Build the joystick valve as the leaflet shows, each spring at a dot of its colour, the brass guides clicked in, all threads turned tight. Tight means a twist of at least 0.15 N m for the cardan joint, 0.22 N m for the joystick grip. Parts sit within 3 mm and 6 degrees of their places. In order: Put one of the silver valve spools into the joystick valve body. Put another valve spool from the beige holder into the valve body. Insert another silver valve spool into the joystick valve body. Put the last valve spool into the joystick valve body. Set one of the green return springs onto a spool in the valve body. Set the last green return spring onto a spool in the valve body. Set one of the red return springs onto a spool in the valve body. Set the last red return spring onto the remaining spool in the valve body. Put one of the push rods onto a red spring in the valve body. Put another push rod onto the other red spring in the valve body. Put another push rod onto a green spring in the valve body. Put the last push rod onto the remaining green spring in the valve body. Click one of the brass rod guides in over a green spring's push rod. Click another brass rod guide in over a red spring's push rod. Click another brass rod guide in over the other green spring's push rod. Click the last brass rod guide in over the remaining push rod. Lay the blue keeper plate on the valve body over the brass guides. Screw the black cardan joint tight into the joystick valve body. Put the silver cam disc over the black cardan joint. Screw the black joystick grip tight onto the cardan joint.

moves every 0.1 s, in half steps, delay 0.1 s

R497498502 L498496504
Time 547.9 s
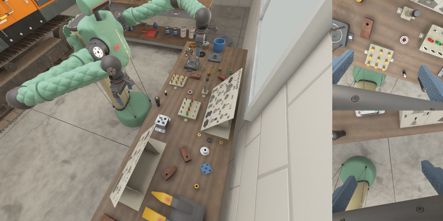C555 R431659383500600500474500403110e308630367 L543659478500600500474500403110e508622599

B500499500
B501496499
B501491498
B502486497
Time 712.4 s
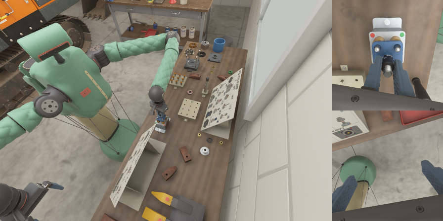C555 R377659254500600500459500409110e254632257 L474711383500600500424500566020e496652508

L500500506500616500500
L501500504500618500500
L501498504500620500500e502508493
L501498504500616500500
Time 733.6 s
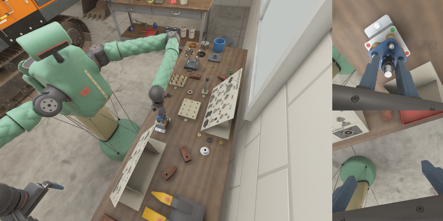C555 R377659254500600500459500409110e253631257 L474712384500600500544500410028e496653508

hold
L498496504500500500483
hold
hold
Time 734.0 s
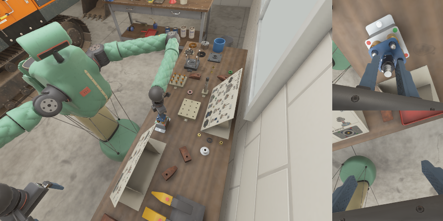C555 R377659254500600500459500409110e253631257 L474712384500600500550500413028e496653508

hold
L498498504
hold
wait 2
L498498504500544500500e502500496
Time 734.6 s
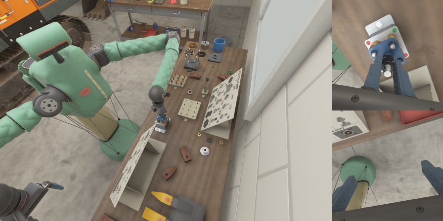C555 R377659254500600500459500409110e253631257 L474712383500600500550500413020e496653508

L498498504500588500500
L498498504500610500500
L498498504500612500500e502506493
L498498504500614500500
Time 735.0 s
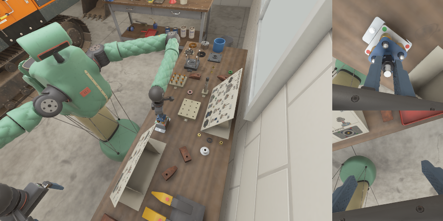C555 R377659254500600500459500409110e253631257 L474712383500600500495500400020e496653508

L498498504500614500500
L498498504500614500500e502506493
L498498504500612500500
L498498504500614500500
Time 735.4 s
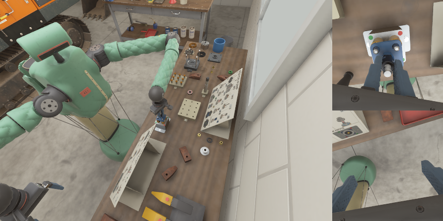C555 R377659254500600500459500409110e253631257 L474712383500600500425500434020e496654508

L498498504500614500500e502506493
L500498506501612501500
L500498506501612501500
L500498506500612500500e502508493
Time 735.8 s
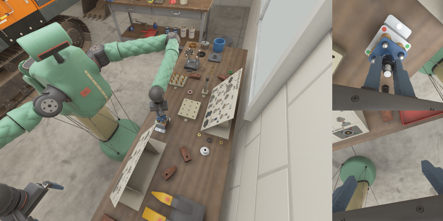C555 R377659254500600500459500409110e253631257 L474712383500600500400500507020e496654508

L500498506500612500500
L500498506500612500500
L500498506500612500500e502506493
L500498506500612500500
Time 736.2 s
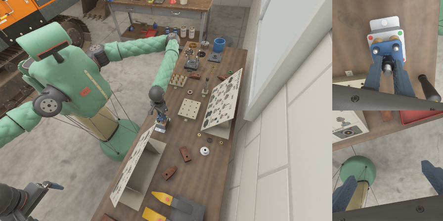C555 R377659254500600500459500409110e253631257 L474712383500600500434500575020e496656508

L500498506500614500500
L500498506500614500500e500504489
L500498506500616500500
L500498506500614500500
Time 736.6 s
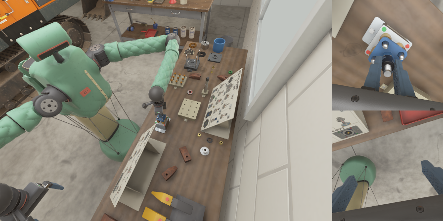C555 R377659254500600500459500409110e253631257 L474712383500600500508500600020e496656508

L500498506500612500500e502508490
L500498506500612500500
L500498506500612500500e502502493
L501498504500612500500
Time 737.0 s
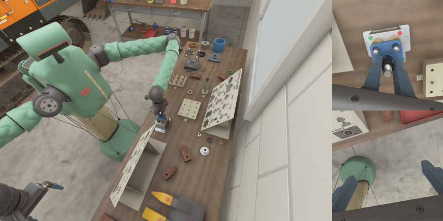C555 R377659254500600500459500409110e253631257 L474712384500600500576500565020e496657508

L500498503500606500500
L498498504500570500500
hold
hold
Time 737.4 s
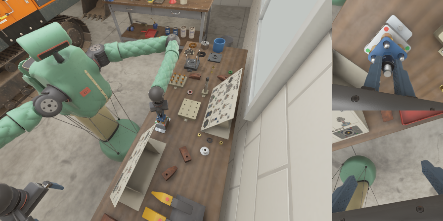C555 R377659254500600500459500409110e253631257 L474712384500600500599500511020e496658508

hold
L498498504500500500510
L498498504500500500508
hold
hold
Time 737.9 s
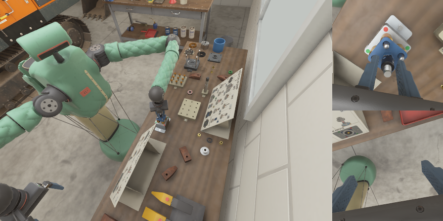C555 R377659254500600500459500409110e253631257 L474712384500600500599500510030e496658508

L500498503500492500500e502498493
L500498503500458500500e500494489
L500496503499418499500
L499498501499396499500
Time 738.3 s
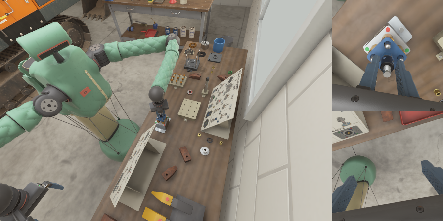C555 R377659254500600500459500409110e253631257 L474712384500600500596500529028e496656508

L499496501500392500500e502500490
L499498501500388500500
L500496503500390500500
L498498504500392500500e502502496
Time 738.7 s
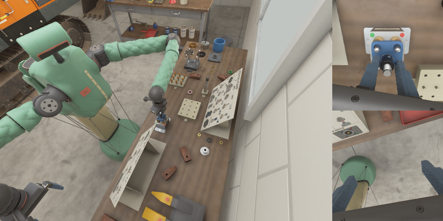C555 R377659254500600500459500409110e253631257 L474712384500600500549500587028e496656508

L498498504500390500500
L499498501500388500500e502496493
L499498501500390500500
L500496503500390500500
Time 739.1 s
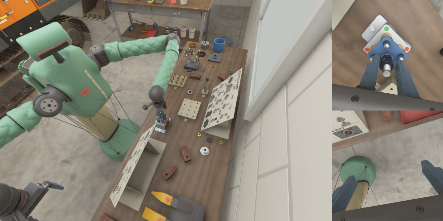C555 R377659254500600500459500409110e253631257 L474712384500600500473500596028e496656508

L498498504500390500500e500502489
L498498504500390500500
L499496501500392500500
L499496501500390500500e502498493
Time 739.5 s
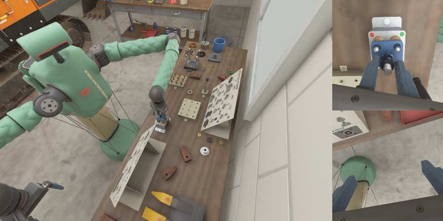C555 R377659254500600500459500409110e253631257 L474712384500600500414500551028e496655508

L499498501500388500500
L498498504500390500500
L498498504500390500500e500500489
L500496503500390500500
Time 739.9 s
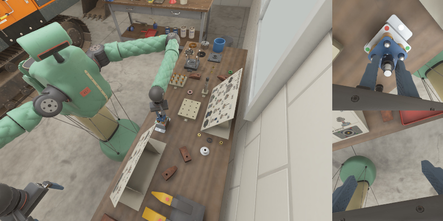C555 R377659254500600500459500409110e253631257 L474712384500600500403500476028e496655508

L499496501500388500500
L500498503500390500500e502500493
L500498503500390500500
L500496503500388500500e502498493
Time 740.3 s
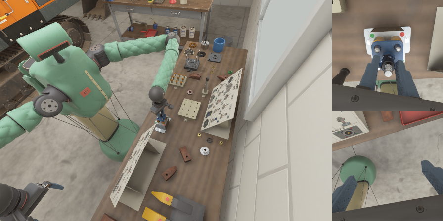C555 R377659254500600501459500409110e254631257 L474712384500600500439500420028e496654508

L497498503500390500500
L497498503499390499500e500496489
L498498504499392499500
L500496503500390500500
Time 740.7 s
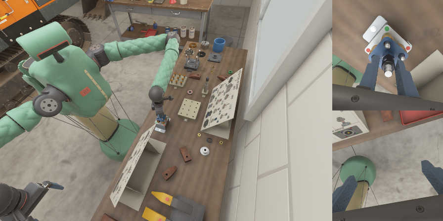C555 R377659254500600500459500409110e253631257 L474712384500600500522500402028e496653508

L500496503500396500500e502498493
L499498501500432500500
hold
hold
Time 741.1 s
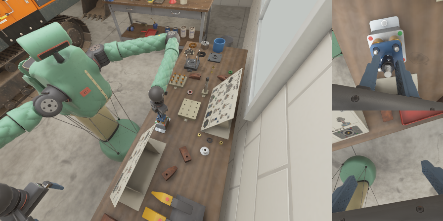C555 R377659254500600500459500409110e253631257 L474712384500600500573500431028e496652508

L498498504500500500484
hold
hold
hold
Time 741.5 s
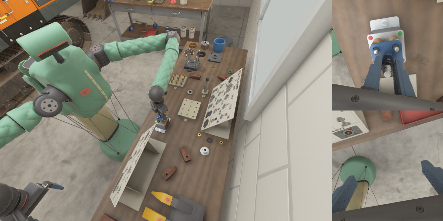C555 R377659254500600500459500409110e253631257 L474712384500600500573500432020e496652508

hold
hold
L497498503500546500500
L497498503500592500500e502508490
L497498503500616500500
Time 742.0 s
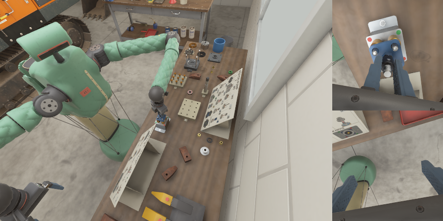C555 R377659254500600500459500409110e253631257 L475712384500600500558500418020e496653508

L497498503500616500500e502504493
L498498504500616500500
L497498506500616500500
L497498506500620500500e502510496
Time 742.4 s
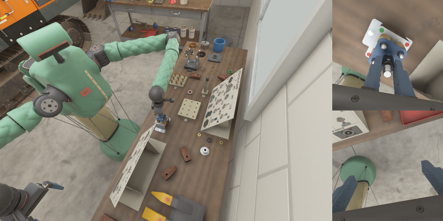C555 R377659254500600500459500409110e253631257 L475712383500600500492500400020e496653508

L497498506500618500500
L497498506501618501500e502504490
L497498506501618501500
L497498506501618501500
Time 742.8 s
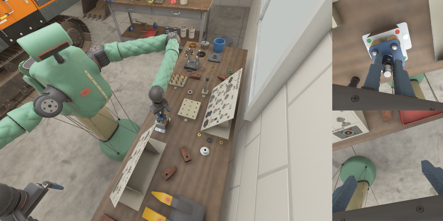C555 R377659254500600500459500409110e253631257 L474712383500600500415500447020e496654508

L498498507501618501500e502506490
L498498507500618500500
L498498507500618500500
L498498507500616500500e500504489
